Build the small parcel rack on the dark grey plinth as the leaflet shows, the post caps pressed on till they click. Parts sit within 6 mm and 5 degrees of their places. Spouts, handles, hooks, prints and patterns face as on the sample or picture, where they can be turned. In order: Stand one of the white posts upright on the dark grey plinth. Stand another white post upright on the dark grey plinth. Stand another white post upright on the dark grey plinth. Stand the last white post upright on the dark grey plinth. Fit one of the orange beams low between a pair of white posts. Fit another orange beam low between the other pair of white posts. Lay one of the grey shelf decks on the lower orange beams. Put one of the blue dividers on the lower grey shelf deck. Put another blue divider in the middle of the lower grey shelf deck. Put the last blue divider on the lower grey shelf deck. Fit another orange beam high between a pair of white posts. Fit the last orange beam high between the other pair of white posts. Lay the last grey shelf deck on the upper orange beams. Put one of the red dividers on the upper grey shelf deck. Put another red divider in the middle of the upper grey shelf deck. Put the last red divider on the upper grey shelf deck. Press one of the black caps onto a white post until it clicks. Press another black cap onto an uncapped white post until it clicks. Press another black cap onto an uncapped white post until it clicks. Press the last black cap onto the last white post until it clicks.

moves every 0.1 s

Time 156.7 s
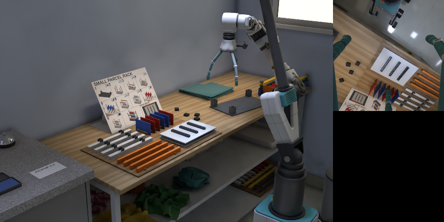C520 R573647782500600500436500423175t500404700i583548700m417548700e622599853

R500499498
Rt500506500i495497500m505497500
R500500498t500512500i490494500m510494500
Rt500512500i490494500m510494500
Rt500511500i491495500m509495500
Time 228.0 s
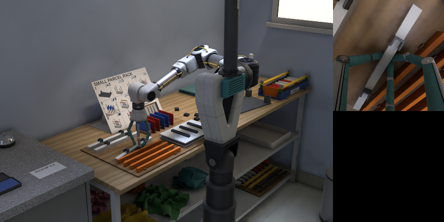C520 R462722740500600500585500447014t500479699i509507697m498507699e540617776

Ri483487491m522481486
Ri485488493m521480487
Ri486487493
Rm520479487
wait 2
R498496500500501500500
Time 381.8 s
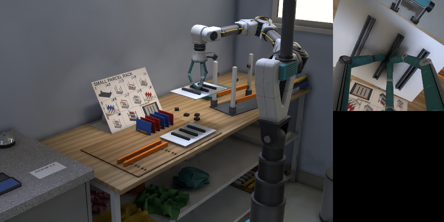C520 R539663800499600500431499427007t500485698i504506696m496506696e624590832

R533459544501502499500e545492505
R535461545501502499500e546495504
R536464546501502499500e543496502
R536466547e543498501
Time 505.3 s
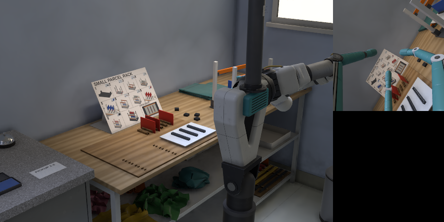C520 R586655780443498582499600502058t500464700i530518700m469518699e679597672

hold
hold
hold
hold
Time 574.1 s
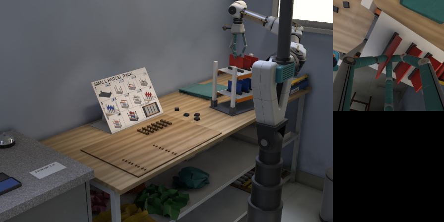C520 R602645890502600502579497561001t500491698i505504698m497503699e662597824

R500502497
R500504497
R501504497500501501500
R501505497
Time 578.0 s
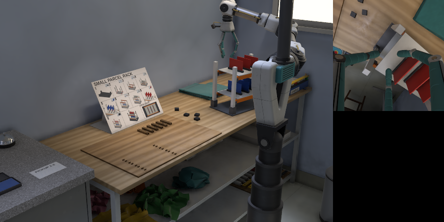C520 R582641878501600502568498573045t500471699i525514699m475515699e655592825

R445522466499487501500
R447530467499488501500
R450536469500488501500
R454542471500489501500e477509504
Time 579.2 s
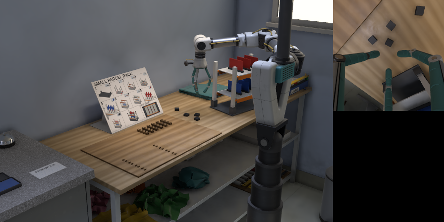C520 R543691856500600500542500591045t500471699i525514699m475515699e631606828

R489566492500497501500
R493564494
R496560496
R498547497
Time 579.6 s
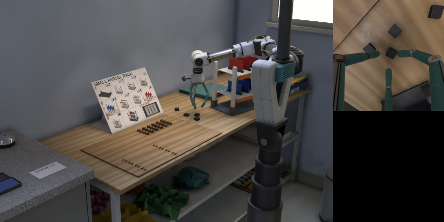C520 R541713854500600500540500591045t500471699i525514699m475515699e626615828

R500532498
R500516498
hold
hold
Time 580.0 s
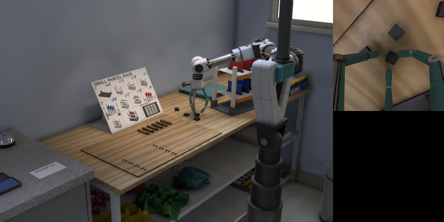C520 R541719854500600500540500591045t500471699i525514699m475515699e625619827

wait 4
R501498499
hold
hold
hold
R500499499
R500500499
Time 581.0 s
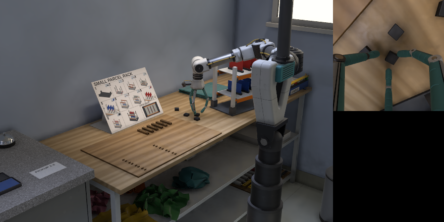C520 R541719855500600500540500591045t500471699i525514699m475515699e625619827

R500502499501500499500
R500504499e494500500
R500505498
R500505499500500500500
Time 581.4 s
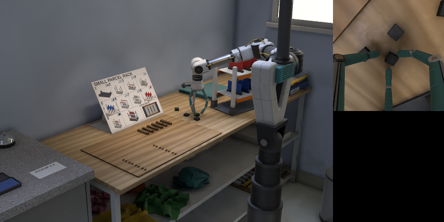C520 R541721855500600501540499591045t500471699i525514699m475515699e624619827

R500505498
R500505499
R500505498
R500504499
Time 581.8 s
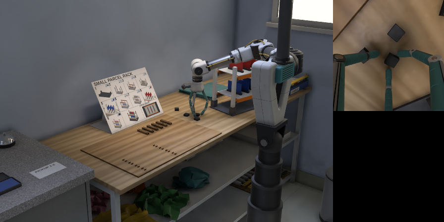C520 R541723855500600500540500591045t500471699i525514699m475515699e624620827

R500503498
hold
R500500498
hold
hold
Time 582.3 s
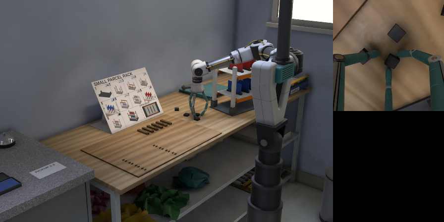C520 R541724855500600500540500591045t500471699i525514699m475515699e623620827

Rt500504500i496498500m504497500
hold
Rt500504500i496498500m504497500
Rt500504500i496497500m504498500
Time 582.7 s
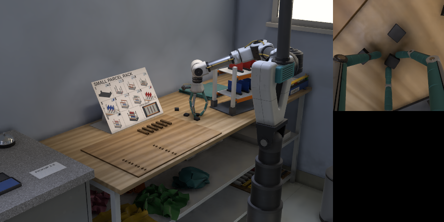C520 R541724855500600500540500591035t500476699i520512699m480512699e623620827

Ri496497500m504498500
Rt500504500i496498500m504498500
Rt500504501i500501500m500501500
Rt500504501m500501500
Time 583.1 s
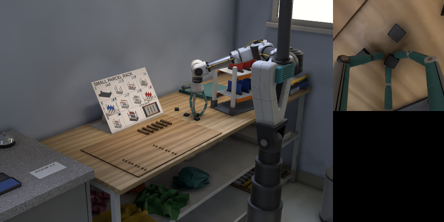C520 R541724855500600500540500591029t500481700i519511700m481511700e623620827

Rt500505500
Rt500506500
Rt500506500
Rt500505500
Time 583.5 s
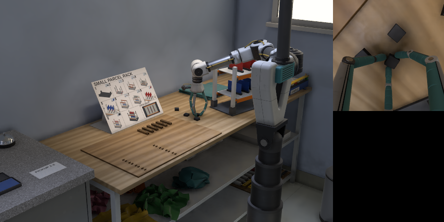C520 R541724855500600500540500591025t500488700i520511700m481511700e623620827

Rt500506500
Rt500506500
Rt500501500i499499500m501499500
Rt500503498i494496498m507495498
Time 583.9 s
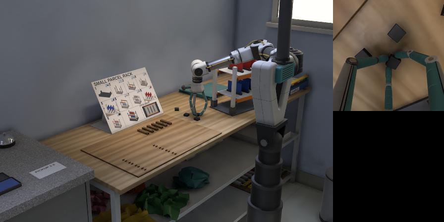C520 R541724855500600500540500591022t500493700i520512700m481512700e623620827

Rt500505497i490494497m510494497
hold
Rt500506498m509496497
hold
hold
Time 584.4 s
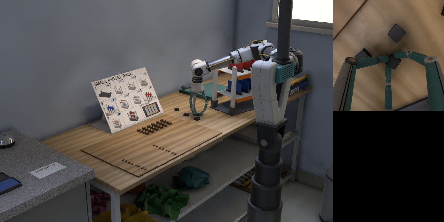C520 R541724855500600500540500591018t500494698i518510699m482510699e623620827

R500493499
R500485499
R500471499
R501458498
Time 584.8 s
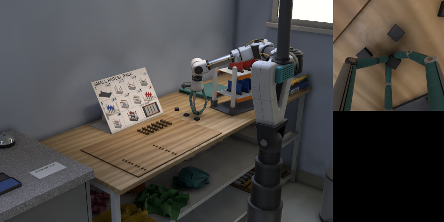C520 R540722855500600500540500591018t500494698i518510699m482510699e624619827

R501446499e507479502
R501438498e508473501
R500435498
R500434498
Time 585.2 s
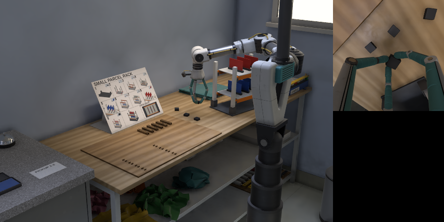C520 R540701855500600501540500592018t500494698i518510699m482510699e628610828

R500435498
R500434499
R500434498e501475497
R500435498t500504499i490496497m510496497e497475497
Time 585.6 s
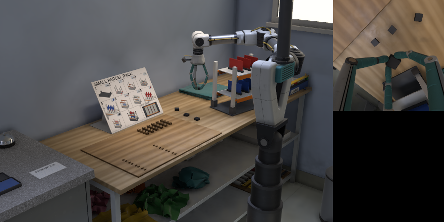C520 R541680855500600500540500591018t500494698i518510699m482510699e629603828

R500438498e497476496
R500444498e496479496
R501456498
R501469498
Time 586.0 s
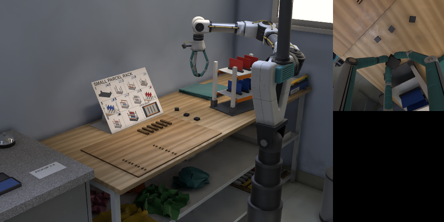C520 R540662855500600500540500592018t500494699i518510699m483510699e628595826

R501483498
hold
hold
hold
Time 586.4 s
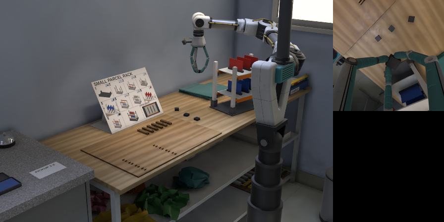C520 R541657854500600500540500591018t500494699i518510699m483510699e628593826

hold
B502496500
B507486500
B514471500
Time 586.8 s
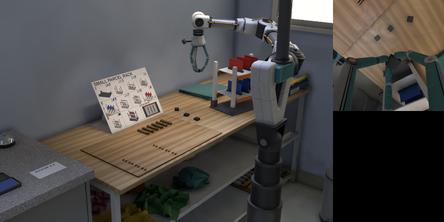C520 R541656857501600501540499592018t500494699i518510699m483510699e629593828

B520458500
B523452500
B522453500
B519460500
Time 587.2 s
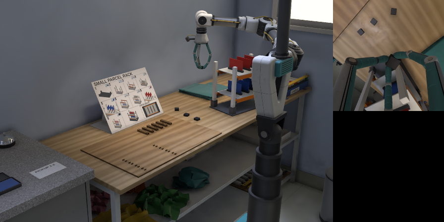C520 R548658881500600500541500591018t500494699i518510699m483510699e634594849

B514473500
B507490500
hold
hold
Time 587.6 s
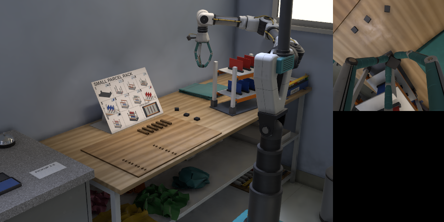C520 R548657885500600500540500592018t500494699i518510699m483510699e635593857

hold
hold
hold
hold
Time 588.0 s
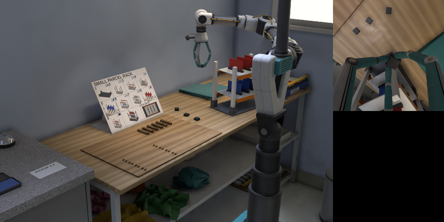C520 R547657884501600500540499591018t500494699i518510699m483510699e635593856

hold
hold
hold
hold
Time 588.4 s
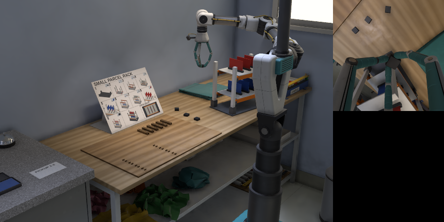C520 R548657885500600500540500591018t500494699i518510699m483510699e635593857

R500492498 B500500500
R503484500
R510472504500502500500
R519462510500503500500
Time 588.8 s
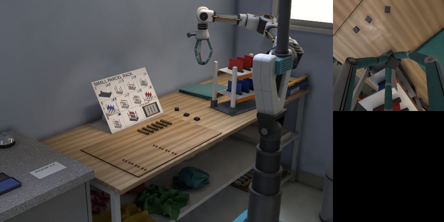C520 R550651886500600500541500591018t500494699i518510699m483510699e636592856

R530459517500505500500
R540460524500507500500
R548466528500509500500e527492499
R552471531500509500500e528495499
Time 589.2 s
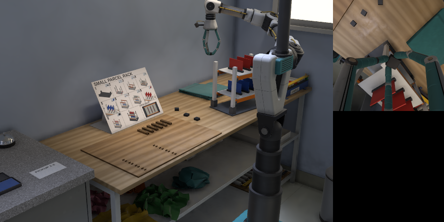C520 R563639895500600500549500587018t500494699i518510699m483510699e643589856

R554476532500509500500e527496499
R555480532500509499500
R556483533500510499500
R556485533501510499500
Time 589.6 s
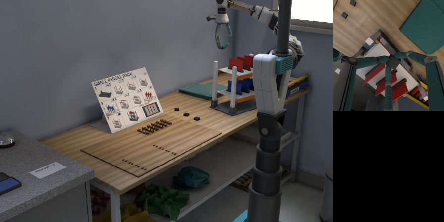C520 R581633906500600500558500582018t500494699i518510699m483510699e652588855

R557487534501510500500
R557489534501510500500
R557491533500510500500e515502498
R557493534500510499500e510499497
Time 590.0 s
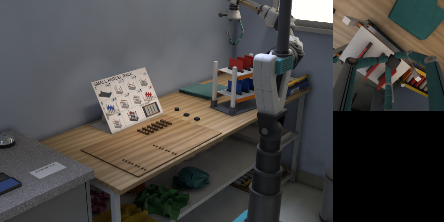C520 R601629919499600500567501574018t500494699i518510699m483510699e659589855

R557495533500510499500
R557498533501510499500
R556501533501510500500
R554505532501510500500
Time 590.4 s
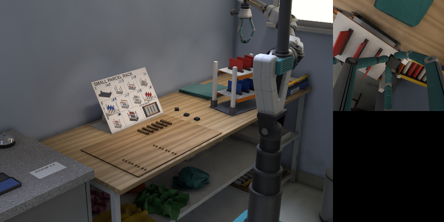C520 R620629931499600500575501566018t500494699i518510699m483510699e662589854

R545511526501508499500
R533516519501506499500t500503499i489497497
R519519509
R509518503
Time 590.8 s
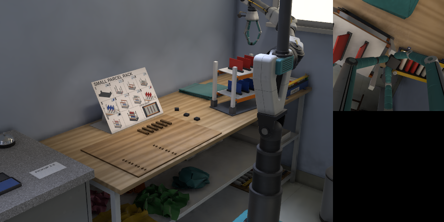C520 R631635938500600500580500561018t500494699i518511699m482510699e662591855

R503511499
R501505497
hold
hold
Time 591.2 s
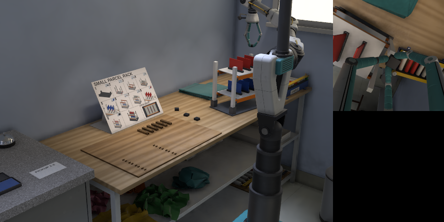C520 R631637938500600500580500560018t500494699i518511699m482510699e664593855

hold
R500504497e497498501
R500510497i490495497m511497497
R500518497
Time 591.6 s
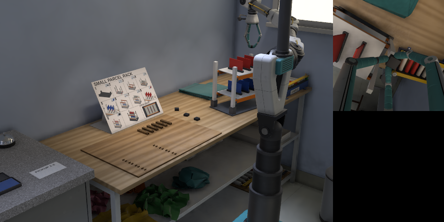C520 R631640938500600500580500561018t500494699i518510699m483510699e665593855

R500524498500499501500
R500525498
R500522498
R500515497500500500500
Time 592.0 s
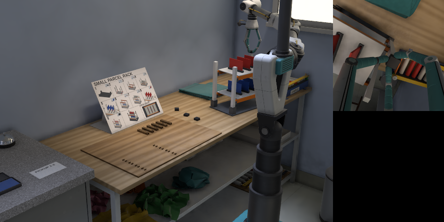C520 R631648938500600500579500561018t500494699i518510699m483510699e668596855

R500511497
R500507497
R500506497
R500505497
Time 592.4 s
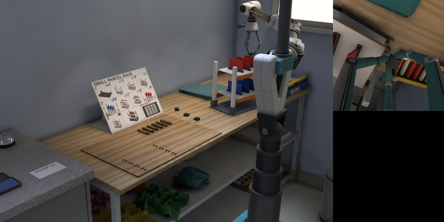C520 R631651938500600500579500561018t500494699i518510699m483510699e669598855

R500504497
hold
R500502498
Ri489497497m510496497
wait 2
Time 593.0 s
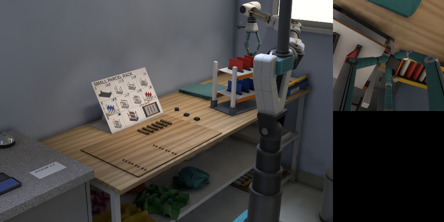C520 R631652938500600500579500561018t500494699i518510699m483510699e669598855

R500499498
hold
hold
hold
hold
R500499498
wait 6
Ri491498498m508496498
Rt500501500i497499499m503499499
Rt500499500i501500500m500501500
Rt500499500i501501500m499501500
Rt500498500i501501500m499501500
Rt500497500i502501500m498501500
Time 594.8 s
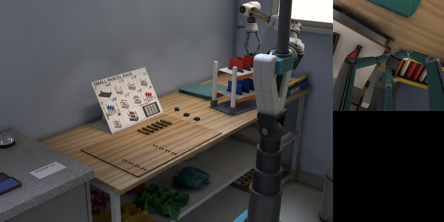C520 R631652938500600500579500561023t500492699i520511699m480511699e669598855

Rt500494500i504502500m496502500
Rt500483500i509505500m491505500
Rt500482500i509506500m491505500
Ri505503500m495503500
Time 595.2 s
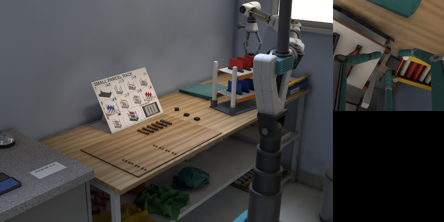C520 R631652938500600500579500561049t500473699i529517699m471516699e669598855

Ri500501500m501500500
Ri497499500m503498500
Ri496498500m504498500
hold
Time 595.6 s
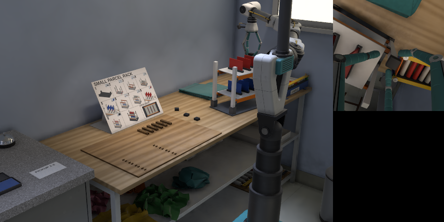C520 R631652938500600500579500561046t500471699i526515699m474515699e669598855

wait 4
R500498497
R500498496
hold
hold
hold
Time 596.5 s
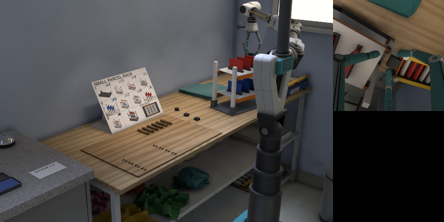C520 R631652937500600500579500561045t500471699i525515699m475514699e670598855

R501495498
R501490498
R501480497
R500473497
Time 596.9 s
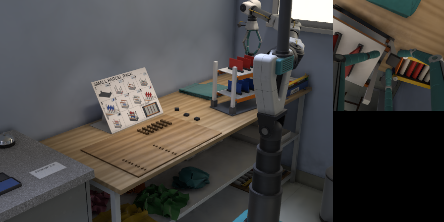C520 R631648938500600500579500561045t500471699i525515699m475514699e669597855

R500472497
R499477497
R500486497
hold
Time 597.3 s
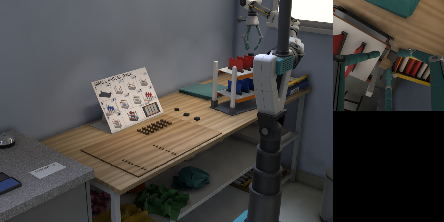C520 R631641937500600500579500561045t500471699i525515699m475514699e666595855

hold
hold
B500501500
B500509500
R500498497 B501524500
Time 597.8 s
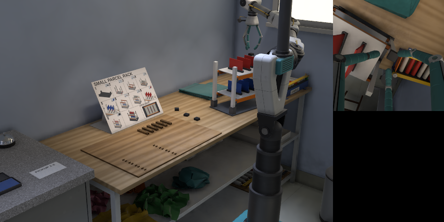C520 R631642937500600500579500561045t500471699i525515699m475514699e665594854

B501540500
B501550500
B501552500
B501545500
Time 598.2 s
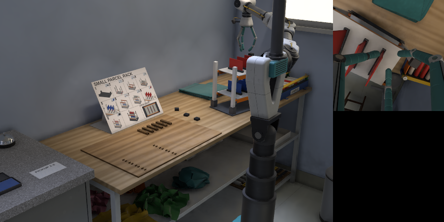C520 R617640922500600500579500561045t500471699i525515699m475515699e654594839

B501530500
R507506504 B500512500
hold
R510507508
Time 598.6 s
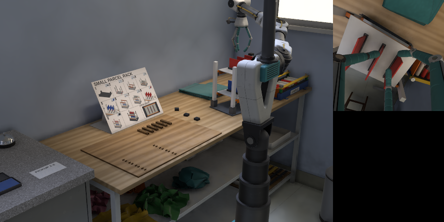C520 R611640914500600501579499561045t500471699i525515699m475515699e647595833

hold
hold
hold
hold
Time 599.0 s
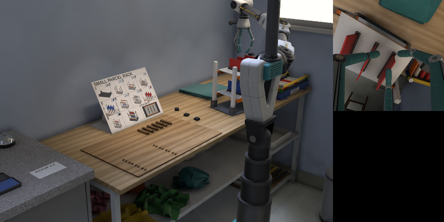C520 R613642917500600500579501561045t500471699i525515699m475515699e648595834

hold
hold
hold
R501500499
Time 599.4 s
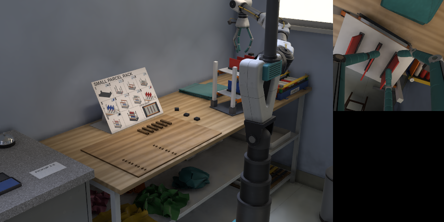C520 R612641915500600500579500561045t500471699i525515699m475515699e648594833

hold
hold
R496497492
R490495486
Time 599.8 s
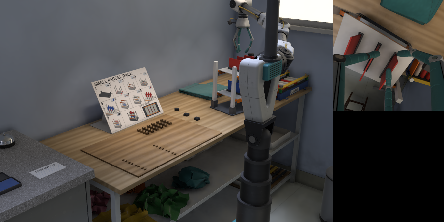C520 R612641916500600500579500561045t500471699i525515699m475515699e648595833

R479493474500499500500
R468492464500498500500
R460492455500498500500
R455493450500497500500
